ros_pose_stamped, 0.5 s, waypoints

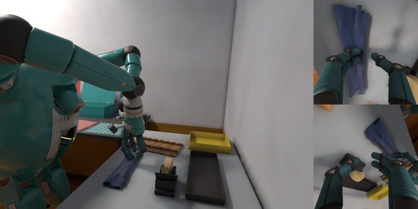R 478 -156 141, -1 26 -97, -70 69 19, 26, tips 0 -22 145, 12 21 147, -12 21 147. L 429 45 39, 22 -2 -98, 98 -5 22, 24, tips 0 21 146, 12 -20 147, -12 -20 147. Base. Camera 640 -789 420, -15 98 -17, 99 15 5
right_pose: {position: {x: 0.4776, y: -0.1556, z: 0.1411}, orientation: {x: -0.376, y: 0.918, z: 0.122, w: 0.043}}
right_gripper: {position: 0.0261}
right_thumb: {thumb_x: 0.0000, thumb_y: -0.0222, thumb_z: 0.1452}
right_index: {index_x: 0.0115, index_y: 0.0209, index_z: 0.1466}
right_middle: {middle_x: -0.0115, middle_y: 0.0210, middle_z: 0.1467}
left_pose: {position: {x: 0.4291, y: 0.0450, z: 0.0388}, orientation: {x: 0.721, y: 0.684, z: 0.073, w: 0.081}}
left_gripper: {position: 0.0244}
left_thumb: {thumb_x: 0.0000, thumb_y: 0.0215, thumb_z: 0.1459}
left_index: {index_x: 0.0115, index_y: -0.0202, index_z: 0.1467}
left_middle: {middle_x: -0.0115, middle_y: -0.0200, middle_z: 0.1469}
base: {forward: 0.0000, left: 0.0000, turn_left: 0.000}

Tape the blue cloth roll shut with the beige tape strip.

right_pose: {position: {x: 0.5428, y: -0.2178, z: 0.1795}, orientation: {x: -0.117, y: 0.962, z: 0.246, w: 0.019}}
right_gripper: {position: 0.0260}
right_thumb: {thumb_x: 0.0000, thumb_y: -0.0223, thumb_z: 0.1452}
right_index: {index_x: 0.0115, index_y: 0.0215, index_z: 0.1466}
right_middle: {middle_x: -0.0115, middle_y: 0.0207, middle_z: 0.1467}
left_pose: {position: {x: 0.4292, y: 0.0450, z: 0.0385}, orientation: {x: 0.721, y: 0.684, z: 0.073, w: 0.081}}
left_gripper: {position: 0.0243}
left_thumb: {thumb_x: 0.0000, thumb_y: 0.0218, thumb_z: 0.1458}
left_index: {index_x: 0.0115, index_y: -0.0198, index_z: 0.1472}
left_middle: {middle_x: -0.0115, middle_y: -0.0198, middle_z: 0.1469}
base: {forward: -0.0001, left: 0.0000, turn_left: 0.000}
